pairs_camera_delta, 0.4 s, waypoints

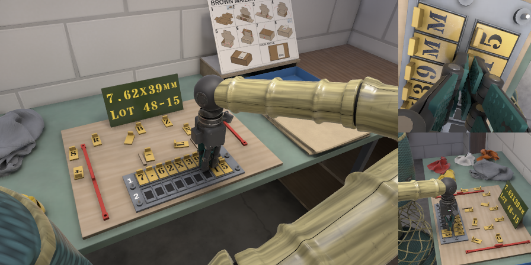R 27 86 847, -1 79 61, 45 55 -71, 5. Base. Camera 632, 2 -79 -61

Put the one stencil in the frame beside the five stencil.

position x=+0 y=+0 z=+1 rotation rx=+0.0 ry=+0.0 rz=+0.0 grip=+15 | base forward=+0 left=+0 turn_left=+0.0
